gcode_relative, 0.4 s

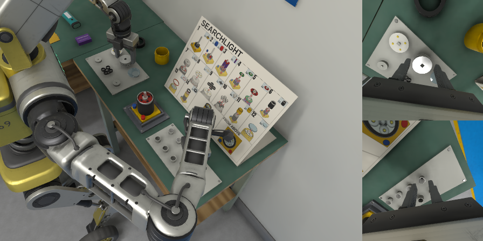R 373 -293 48, 0 0 -100, -28 -96 0, 30. L 362 216 39, 0 0 -100, 59 -81 0, 61. Base. Camera 89 -610 860, 32 46 -83, 87 -49 6

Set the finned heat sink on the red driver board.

T2 G91 G1 X0.0 Y0.1 Z-6.2
